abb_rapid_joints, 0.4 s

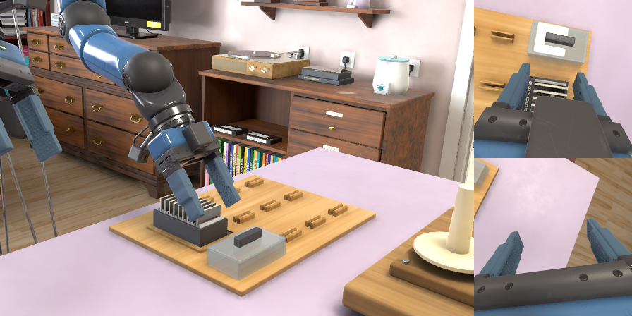R joints 3 6 111 2 -81 146, 585 -229 207, 59 2 -81, 44 -85 30, 94. L joints -22 15 73 -15 -50 23, 635 41 72, 64 -4 -77, -8 -100 -1, 66. Torso joints 793. Camera 1096 -548 378, -56 78 -30, 81 59 4
T_ROB_R: MoveAbsJ [2.5,5.9,110.6,2.4,-80.6,145.6], vmax, fine, tool0;
T_ROB_R: g_MoveTo 94.0;
T_ROB_L: MoveAbsJ [-21.8,14.9,72.6,-14.7,-50.1,22.8], vmax, fine, tool0;
T_ROB_L: g_MoveTo 66.3;
Set_torso [792.6];

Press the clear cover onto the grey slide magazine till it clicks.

T_ROB_R: MoveAbsJ [2.5,5.9,110.5,2.4,-80.5,145.6], vmax, fine, tool0;
T_ROB_L: MoveAbsJ [-20.0,25.5,59.8,-12.5,-50.1,20.5], vmax, fine, tool0;
